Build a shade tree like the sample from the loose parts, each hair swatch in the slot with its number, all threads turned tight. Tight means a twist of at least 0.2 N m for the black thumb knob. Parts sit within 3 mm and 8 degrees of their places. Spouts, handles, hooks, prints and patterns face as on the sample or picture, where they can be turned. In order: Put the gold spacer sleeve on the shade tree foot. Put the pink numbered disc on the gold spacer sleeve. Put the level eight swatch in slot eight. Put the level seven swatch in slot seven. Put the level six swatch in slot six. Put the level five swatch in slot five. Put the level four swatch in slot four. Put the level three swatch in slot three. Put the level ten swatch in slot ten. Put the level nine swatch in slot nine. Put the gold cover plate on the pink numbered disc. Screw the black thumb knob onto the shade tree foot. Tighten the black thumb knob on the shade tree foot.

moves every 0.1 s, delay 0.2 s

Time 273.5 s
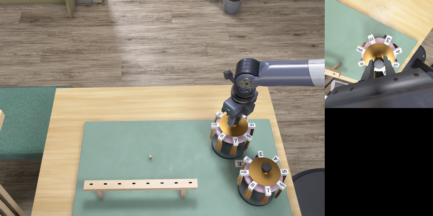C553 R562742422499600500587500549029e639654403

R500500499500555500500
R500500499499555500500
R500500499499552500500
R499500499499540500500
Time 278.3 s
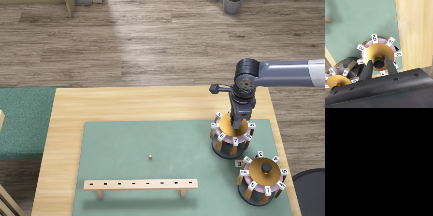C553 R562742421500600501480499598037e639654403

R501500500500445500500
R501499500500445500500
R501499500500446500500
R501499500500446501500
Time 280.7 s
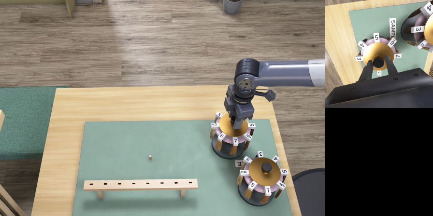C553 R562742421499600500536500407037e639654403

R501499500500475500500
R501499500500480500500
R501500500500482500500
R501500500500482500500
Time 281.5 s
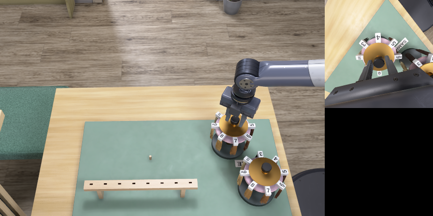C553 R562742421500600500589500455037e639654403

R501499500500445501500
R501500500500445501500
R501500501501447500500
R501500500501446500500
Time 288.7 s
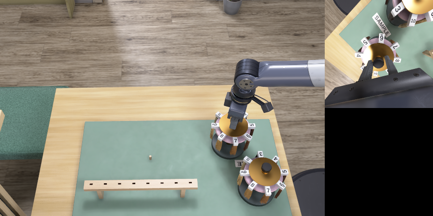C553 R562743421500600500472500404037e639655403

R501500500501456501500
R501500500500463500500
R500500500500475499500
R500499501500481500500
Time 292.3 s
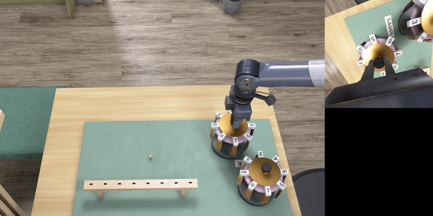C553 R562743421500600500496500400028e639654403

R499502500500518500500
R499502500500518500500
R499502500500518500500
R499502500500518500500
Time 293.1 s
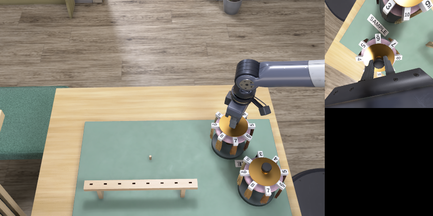C553 R562743421500600500444500417028e639655403

R499502500500544500500
R499502500500537500500
R499502500500525500500
R499502501500519500500
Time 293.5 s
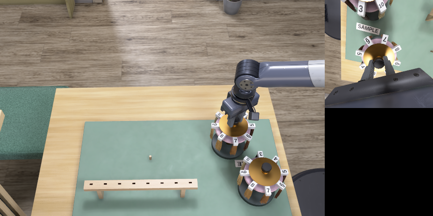C553 R562743421500600500412500453028e639655403

R500502501500518501500
R500502501500518501500
R500502501500520500500
R500502500500533500500
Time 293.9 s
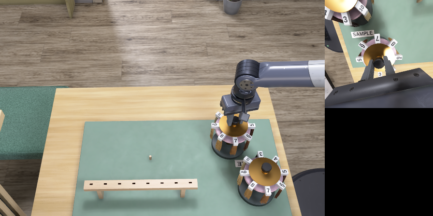C553 R562743421500600500401500485028e639655403

R500502500499547501500
R500502501499553501500
R500502501500554500500
R500502501500554500500
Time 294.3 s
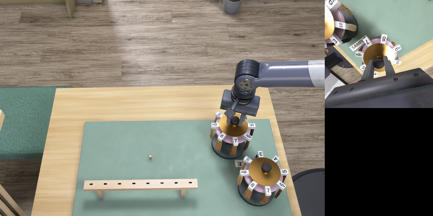C553 R562743421499600500412499547028e639655403

R500502500500555500500
R500502500500554500500
R501502500499551500500
R501502500499532500500
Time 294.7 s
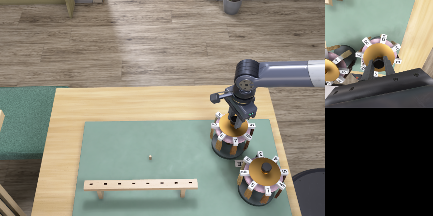C553 R562743421499600500474499597028e639655403

hold
hold
hold
R501501500500495500510
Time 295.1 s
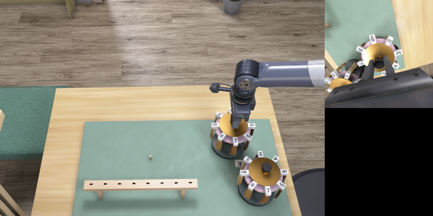C553 R562743421499600500503500600028e639655403

R501499500500488500509
R501499500499472500500
R501499500500456500500
R500499500500449500500
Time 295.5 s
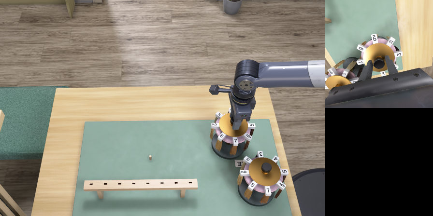C553 R562743421500600500481500598037e639655403

R500499500500447500500
R501500500500447501500
R501500500500448501500
R501499500500448500500
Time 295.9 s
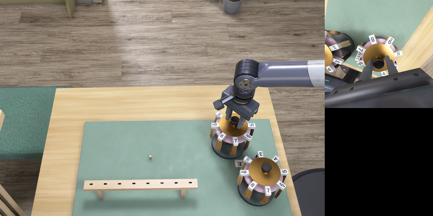C553 R562743421499600500417499555037e639655403

R501499500500448500500
R501499500500448500500
R501500501501447500500
R501500501501447500500
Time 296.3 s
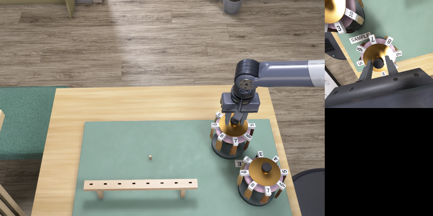C553 R562743421499600500401499489037e639655403

R501499500500450500500
R501499500500462500500
R501500500500475500500
R501500500500481500500
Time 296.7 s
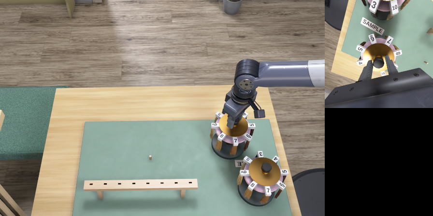C553 R562743421499600500439500421037e639655403

R500499500500483500500
R500499500500483500500
R501499500500483500500
R501499500500483500500
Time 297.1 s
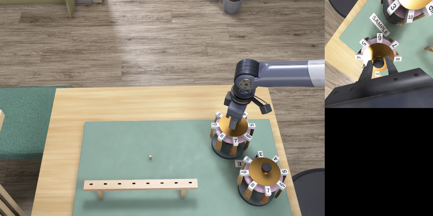C553 R562743421500600500461500408037e639655403

R501499500500483501500
R501500500500483501500
R501500500500483500500
R501500500500483500500
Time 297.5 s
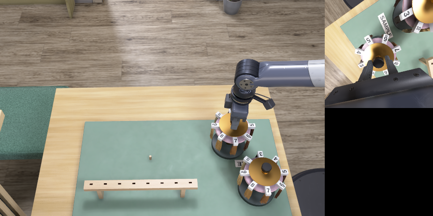C553 R562743421499600500490500401037e639654403

R501499500500483500500
R501499501500483500500
R500500501501483500500
R500500500501483500500
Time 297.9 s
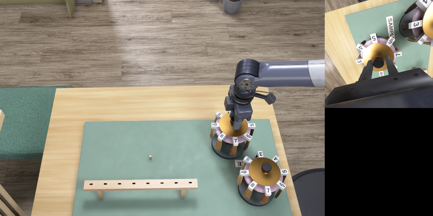C553 R562743421499600500516500401037e639655403

R501499500500483500500
R501499500500483500500
R501499500500480500500
R501499500500468500500
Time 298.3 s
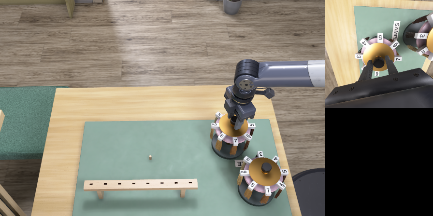C553 R562743421499600500541500409037e639655403

R501499500500455500500
R501499500500449500500
R500500500500447500500
R500500500500448501500
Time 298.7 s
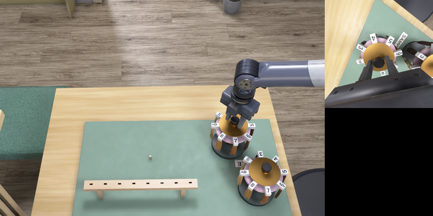C553 R562743421500600500586500450037e639655403

R501499500500452501487
hold
R501500500500501500500
R500500501500526500500
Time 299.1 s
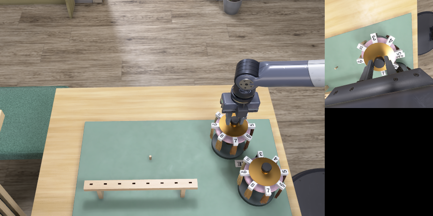C553 R562743421499600500600501509030e639655403

R500501501500544500500
R500501500500552500495
R500502500500553500500
R500502500500553500500
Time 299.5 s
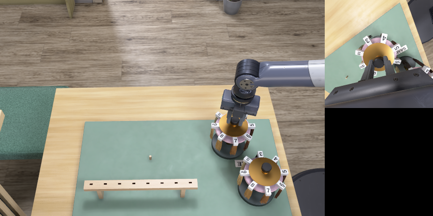C553 R562743421499600500590501455028e639654403

R500503500500551500500
R500503500499538500500
R500503500499526500500
R500503500499520500500
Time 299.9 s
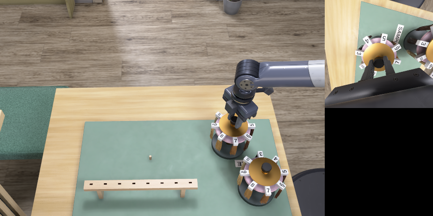C553 R562743421499600500540501408028e639655403

R501503500499518500500
R501503500499518500500
R500503500499521500500
R500503500499533500500
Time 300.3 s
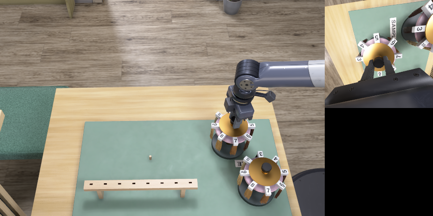C553 R562743421499600501513501401028e639655403

R500503500499546500500
R500503500499552500500
R500503500499551500500
R500503499499539500500
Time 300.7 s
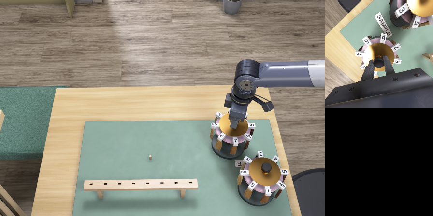C553 R562743421499600501462501407028e639655403

R500503499499526501500
R500503499499520501500
R500500500500496500500
hold
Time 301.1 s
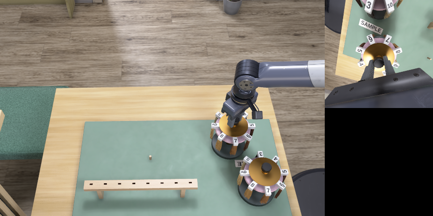C553 R562743422500600501422500438028e639655403

hold
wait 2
R500500500500500500490
R500502500
R500504500500502500500
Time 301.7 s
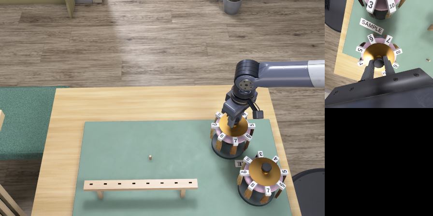C553 R562743422500600501426500432028e639655403

R500505500500509500500
R500506500500516500500
R500505500500519500500
R500504500500519500500
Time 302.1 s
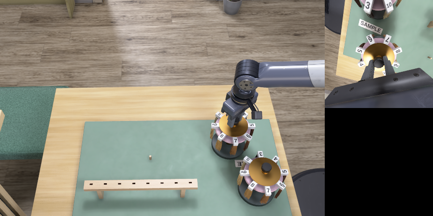C553 R562743422500600501419500441028e638655403

R500504500500516500500
R500504500500512500500
hold
hold
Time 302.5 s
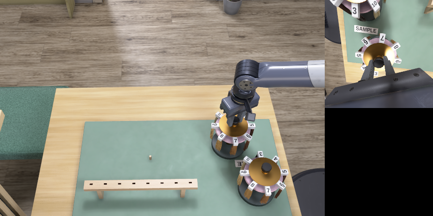C553 R562743422500600501408500460028e638655403

R500500500500500500500
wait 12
R501500500500500500514
hold
hold
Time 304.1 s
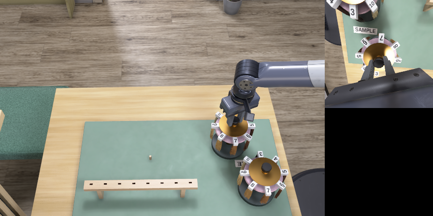C553 R562743422500600501408500461028e639655403

hold
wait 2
R500496500500501500500
R500492500500502500500
R502482500
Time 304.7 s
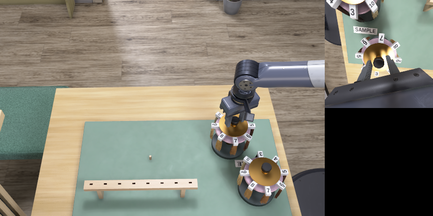C553 R562743421500600501408500461042e639655403

R505472500
R512467500
R518467501
R519472501
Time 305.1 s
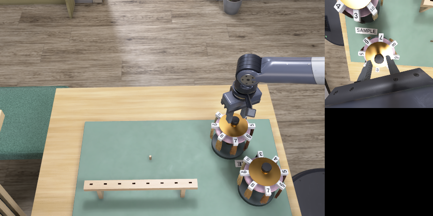C553 R563736421500600501407500462042e641653402

R515481500
R509489500
R504495500
R502498501
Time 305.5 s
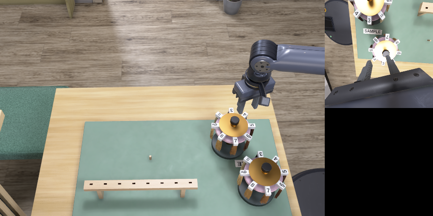C553 R570724421500600501407500462042e650648401

hold
hold
hold
hold
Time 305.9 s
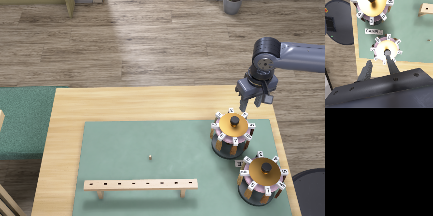C553 R571723422500600501407501462042e651648401

hold
R500500499
hold
hold
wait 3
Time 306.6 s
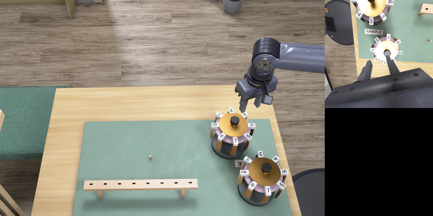C553 R571723421500600501407501462042e650648400

hold
hold
hold
hold
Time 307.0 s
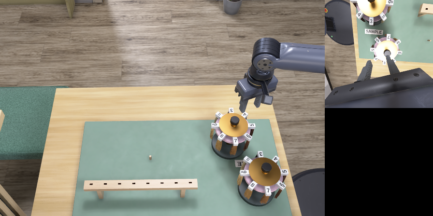C553 R571723421500600501407501462042e650648400

hold
